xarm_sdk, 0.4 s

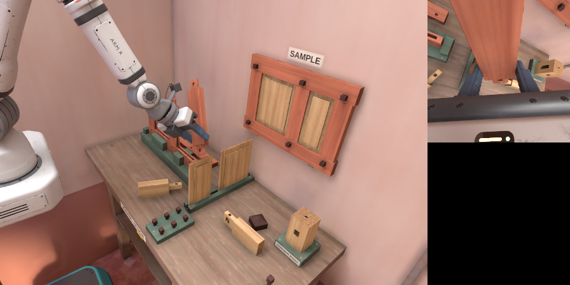R 556 -196 1066, 68 -14 -72, 34 -80 49, 50. Base. Camera 148 -809 1503, 52 68 -52, 81 -58 5
arm.set_servo_cartesian([555.9, -196.3, 1066.4, 145.9, -30.0, 41.8])
arm.set_gripper_position(384)
base.move(0.0, 0.0, 0.0)

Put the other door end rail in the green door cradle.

arm.set_servo_cartesian([590.4, -123.9, 1038.9, 152.9, -47.3, 31.5])
arm.set_gripper_position(307)
base.move(-0.1, 0.0, 0.0)
